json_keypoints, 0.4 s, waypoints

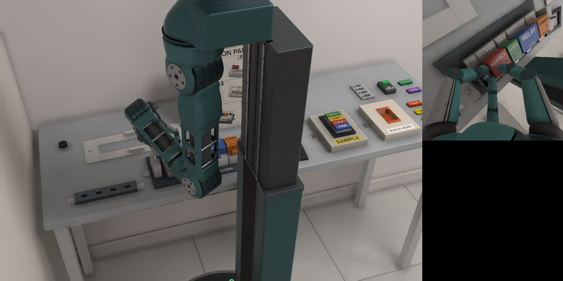R 103 -276 88, -54 -2 -84, -42 87 25, 20, tips 0 -17 150, 17 10 153, -15 9 150. Base. Camera 316 968 1159, -21 -74 -64, -96 29 -2
{"arm": {"points": [167.5, -273.9, 188.6, 111.4, -293.6, 82.5, 94.4, -258.8, 92.5], "thumb": [0.0, -17.1, 149.9], "index": [17.5, 10.1, 152.5], "middle": [-15.2, 8.8, 150.3]}, "base": [0.0, 0.0, 0.000]}

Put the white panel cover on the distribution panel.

{"arm": {"points": [163.8, -274.0, 177.4, 102.7, -282.1, 73.9, 94.5, -264.7, 79.4], "thumb": [0.0, -10.7, 147.6], "index": [3.2, 1.4, 144.8], "middle": [-3.7, 2.5, 145.0]}, "base": [0.2, 0.0, -0.001]}
